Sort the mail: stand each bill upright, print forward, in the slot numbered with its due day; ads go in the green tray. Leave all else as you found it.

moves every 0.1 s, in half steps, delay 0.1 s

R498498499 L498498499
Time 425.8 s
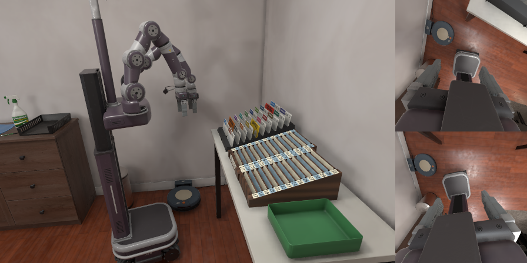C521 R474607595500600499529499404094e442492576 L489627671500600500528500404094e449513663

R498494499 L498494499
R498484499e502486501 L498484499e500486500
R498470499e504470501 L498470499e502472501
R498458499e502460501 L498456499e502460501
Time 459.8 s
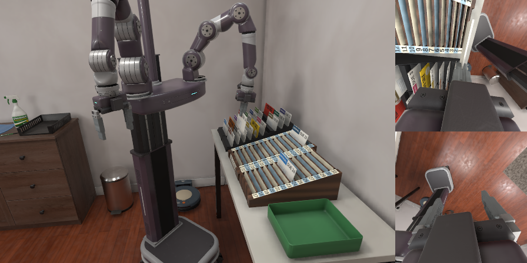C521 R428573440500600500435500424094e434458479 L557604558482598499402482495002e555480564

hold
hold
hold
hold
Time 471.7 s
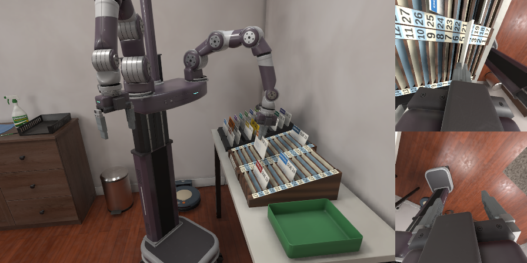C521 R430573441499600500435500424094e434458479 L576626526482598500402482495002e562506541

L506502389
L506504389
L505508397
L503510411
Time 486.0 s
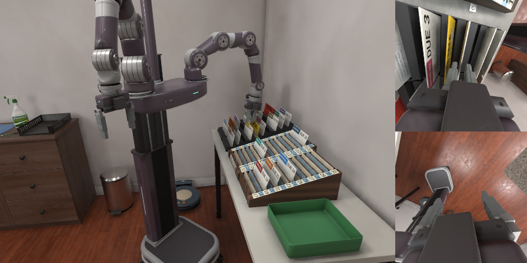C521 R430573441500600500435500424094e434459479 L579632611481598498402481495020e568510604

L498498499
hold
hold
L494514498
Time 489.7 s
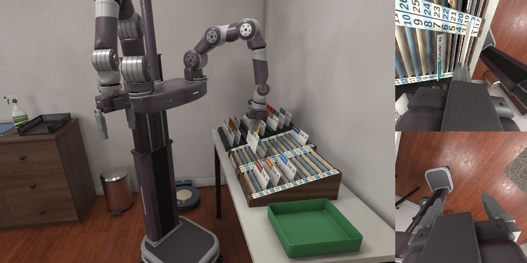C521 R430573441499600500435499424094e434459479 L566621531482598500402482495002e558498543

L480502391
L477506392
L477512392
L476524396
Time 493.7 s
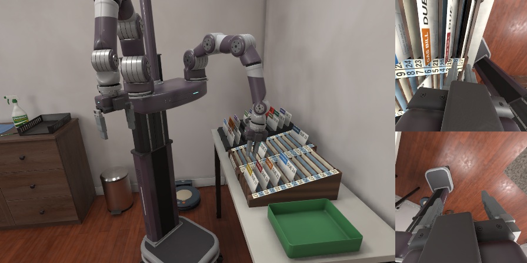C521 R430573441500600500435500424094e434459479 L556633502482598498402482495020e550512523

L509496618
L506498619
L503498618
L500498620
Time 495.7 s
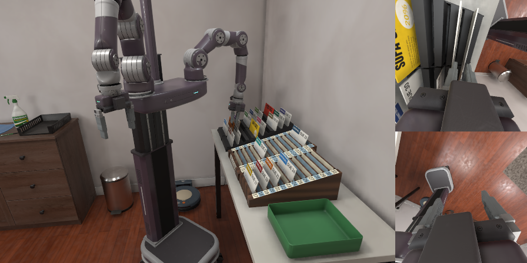C521 R430573441500600500435500424094e434458479 L554635620482598498402482495020e558509617

L481508614
L480512609
L483516595
L485518573
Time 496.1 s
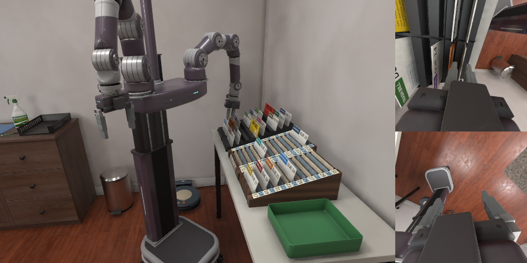C521 R430573441500600500435500424094e434458479 L550637643482598498402482495020e550512633

L491518543
L493514521
hold
hold
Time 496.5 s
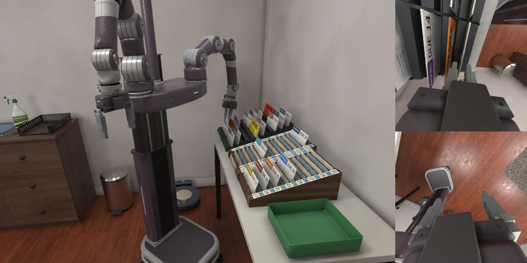C521 R430573441500600500435500424094e434458479 L548640654481598498402481495020e545518638

L500498500
hold
L498506499
L496520499
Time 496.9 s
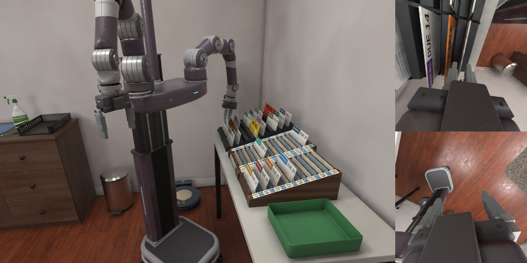C521 R430573441500600500435500424094e434458479 L548641654481598499402481495020e545518639

L492530498
L490534497
L492530500
L494518498
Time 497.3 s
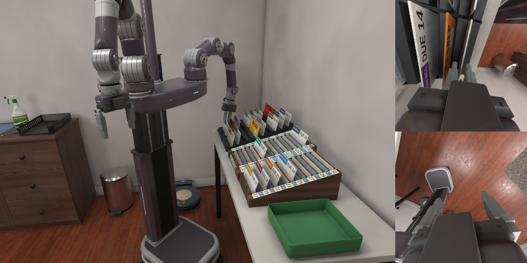C521 R430573441500600500435500424094e434458479 L547646654481598498402481495020e545523639

L496508499
hold
hold
L501496498502500501480
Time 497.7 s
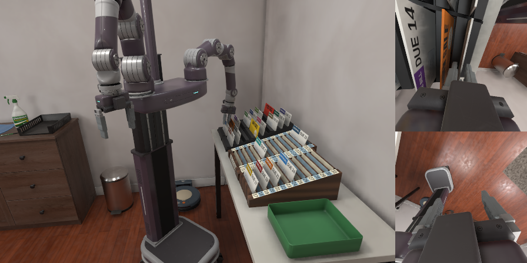C521 R430573441500600500435500424094e434458479 L546649654481598499402481495020e545526640

hold
hold
hold
hold
L501486498
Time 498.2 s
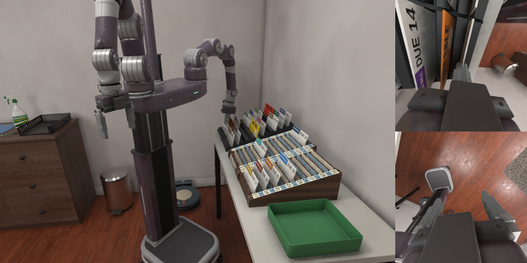C521 R430573441500600500435500424094e434458479 L546649654481598499402481495002e545526639

L504470499
L509444499
L515418498
L517400499
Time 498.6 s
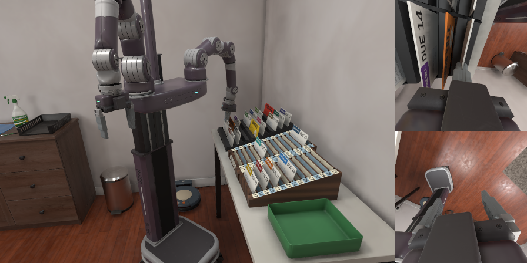C521 R430573441500600500435499424094e434458479 L547643655481598500402481495002e545520639

L520392496
L524394484
L529406467
L538434439
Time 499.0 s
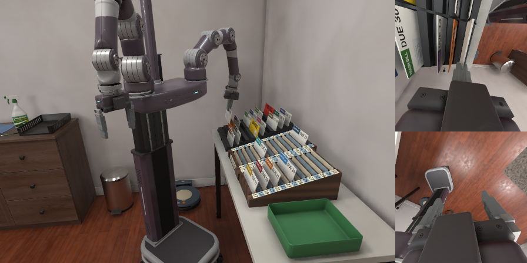C521 R430573441499600500435499424094e434458479 L552621653482598500402482495002e545501633

L544462413
L544484399
L546494395
L544498392
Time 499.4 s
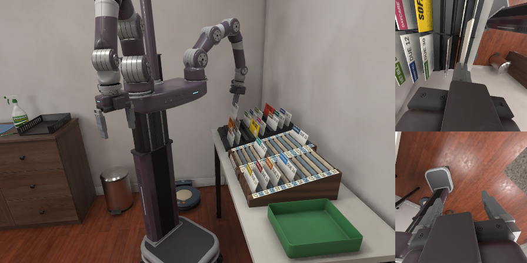C521 R430573441499600500435499424094e434458479 L561612638481598500402481495002e551491621

L544496392
L544496392
L544498394
L544498394
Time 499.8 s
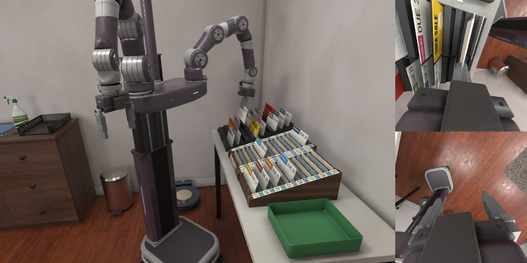C521 R430573441499600500435499424094e434458479 L571611615481598500402481495002e559490605

L544498394
L546498395
L544498394
L546496395
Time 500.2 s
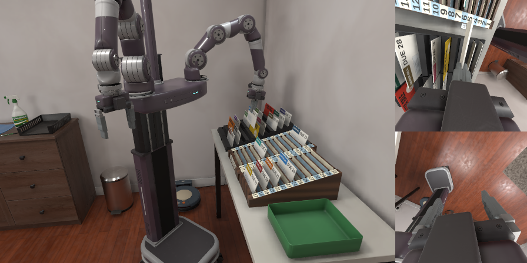C521 R430573441499600500435499424094e434458479 L580611593481598500402481495002e564490589

L546496395
L544500394
L544506394
L541518397
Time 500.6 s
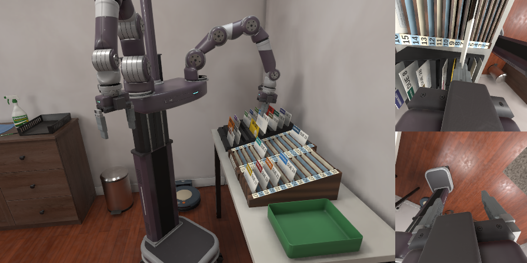C521 R430573441499600500435499424094e434458479 L590611571481598500402481495002e567493573

L535530402
L525544422
L513554445
L501548471
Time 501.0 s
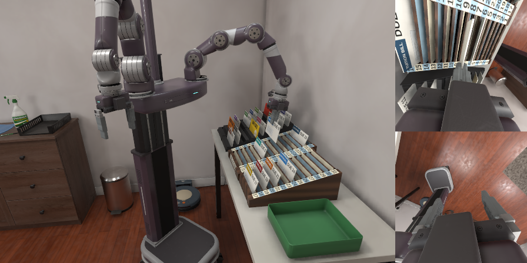C521 R430573441499600500435500424094e434458479 L597617551481598500402481495002e570503561

L495534490
L496516499
L498504499
hold
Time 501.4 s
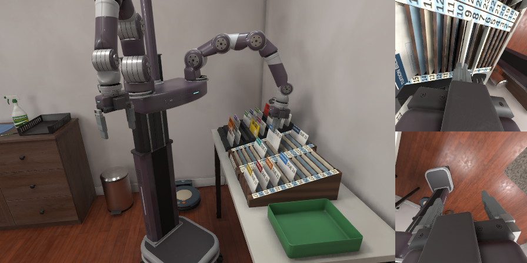C521 R430573441500600500435500424094e434458479 L598624547481598499402481495002e572510558

hold
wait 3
L497498501
hold
hold
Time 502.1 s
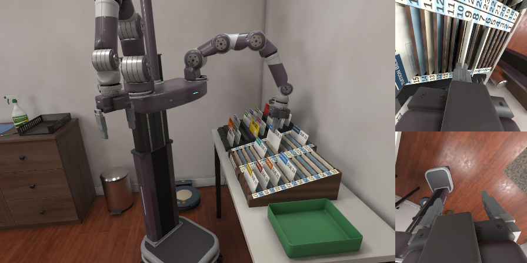C521 R430573441499600500435500424094e434458479 L598624547481598499402481495002e572510558

L495508503
L492520504
L491532503
L491538501
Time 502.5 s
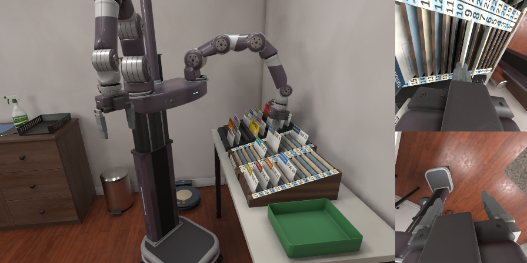C521 R430573441500600500435500424094e434458479 L597627547481598499402481495002e572511558

L492540500
L491536501
L491526501
L496512501499500497510
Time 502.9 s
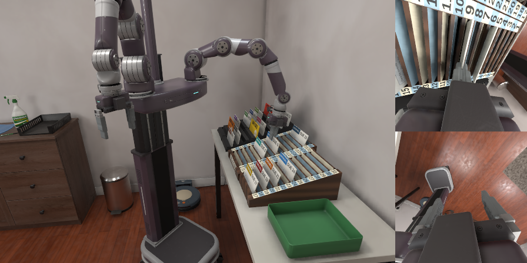C521 R430573441499600500435500424094e434458479 L595636547481598499402481495002e573518557

L497502501499500497509
L499498502500500500500
hold
hold
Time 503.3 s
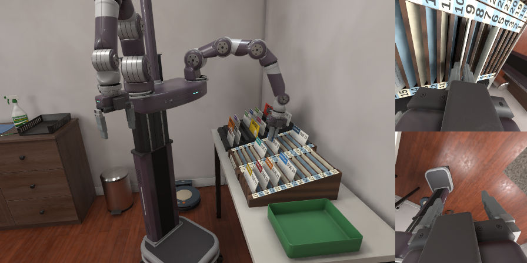C521 R430573441500600500435500424094e434458479 L595637547482598499402482495011e573520557

L500486500
L501474503
L506458508
L509448519
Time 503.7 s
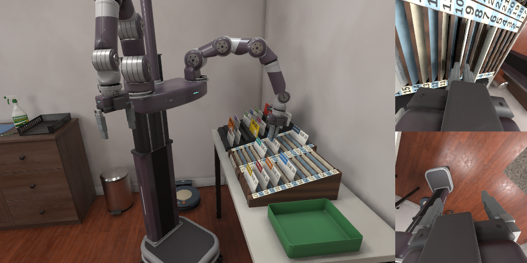C521 R430573441499600500435500424094e434458479 L596633547482598499402482495011e573517557

L506454548
L505466577500500500509
L504476595
L503484604
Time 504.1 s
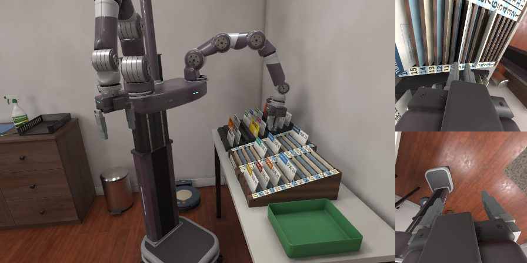C521 R430573441500600500435500424094e434458479 L597625559482598499402482495020e572509564

L502490608
L500494607
L500496607
L500496607
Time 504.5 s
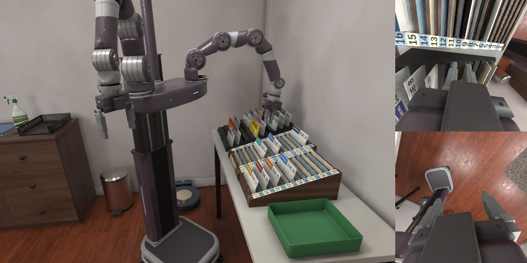C521 R430573441500600500435500424094e434458479 L598623581482598498402482495020e573507579

L499498604
L499500602
L498506592
L498510573
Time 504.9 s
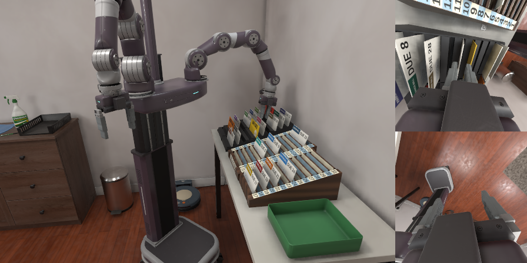C521 R430573441500600500435500424094e434458479 L598623603482598498402482495020e572508594

L496512547
L497512524
L497506510
hold
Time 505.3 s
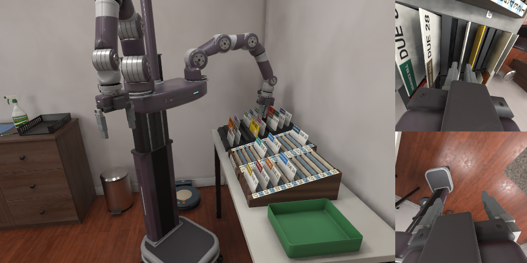C521 R430573441500600500435500424094e434458479 L598626612482598499402481495020e571512601

hold
hold
hold
L496514499
L492528498
